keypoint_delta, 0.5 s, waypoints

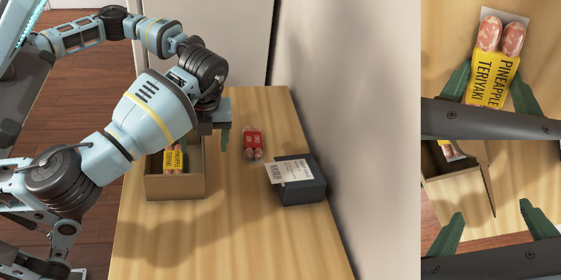R -12 581 641, 0 100 9, 100 0 5, 76. L -58 805 1110, 0 100 1, -100 0 -7, 52. Base. Camera 1623, 0 66 75, 100 0 0

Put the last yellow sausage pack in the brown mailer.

R501501502500500499500501499 L498483498505500499496500498 B500500500
